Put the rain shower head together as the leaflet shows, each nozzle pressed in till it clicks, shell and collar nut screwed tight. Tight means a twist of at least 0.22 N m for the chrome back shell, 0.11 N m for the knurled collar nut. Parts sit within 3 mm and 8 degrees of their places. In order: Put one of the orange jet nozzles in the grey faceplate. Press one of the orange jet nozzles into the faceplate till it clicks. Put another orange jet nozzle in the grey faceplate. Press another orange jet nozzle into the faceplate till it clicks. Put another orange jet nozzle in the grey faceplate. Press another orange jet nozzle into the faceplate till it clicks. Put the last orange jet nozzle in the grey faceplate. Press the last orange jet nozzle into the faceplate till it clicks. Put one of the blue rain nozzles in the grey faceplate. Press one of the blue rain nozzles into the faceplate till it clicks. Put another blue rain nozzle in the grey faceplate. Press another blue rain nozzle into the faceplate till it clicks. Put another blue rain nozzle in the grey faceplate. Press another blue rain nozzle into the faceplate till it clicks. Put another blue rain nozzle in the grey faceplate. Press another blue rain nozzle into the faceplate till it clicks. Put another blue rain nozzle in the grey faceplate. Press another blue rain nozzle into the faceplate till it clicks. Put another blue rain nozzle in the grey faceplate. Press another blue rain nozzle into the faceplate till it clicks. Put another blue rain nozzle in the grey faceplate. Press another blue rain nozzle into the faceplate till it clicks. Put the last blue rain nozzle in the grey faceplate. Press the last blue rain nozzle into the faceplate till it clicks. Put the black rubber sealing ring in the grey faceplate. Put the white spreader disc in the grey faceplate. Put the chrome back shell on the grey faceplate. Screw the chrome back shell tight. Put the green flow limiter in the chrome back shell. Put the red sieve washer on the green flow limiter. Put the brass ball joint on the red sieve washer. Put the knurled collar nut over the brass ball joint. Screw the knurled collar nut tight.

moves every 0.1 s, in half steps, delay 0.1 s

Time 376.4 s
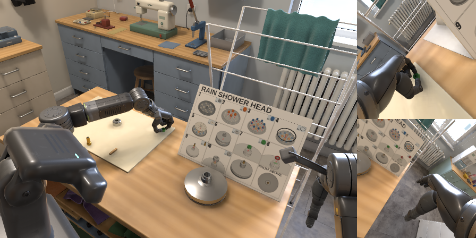C535 R586623339500600500555500584096t515488623i521606624m504606625r487607622l472604602e566623258 L493680476500600500421500439006t518469607i519439608m506457569r490460561l479460555e404636426

L508418477500508500500m500499498l500499499e504466499
L518418447500508500500e502468499
L527424416500508500500r499499499e502470499
L536454391500508500500e504478499
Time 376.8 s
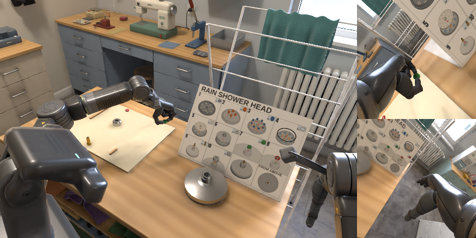C535 R586623339500600500555500584096t515488623i521606624m504606625r487607622l472604602e566623258 L496664467500600500418500443007t518469607i519439608m506456567r490459560l479459554e404629426

L543478379500510500500
L547494378500510500500
L552498377500508500500
L557500380498508501500
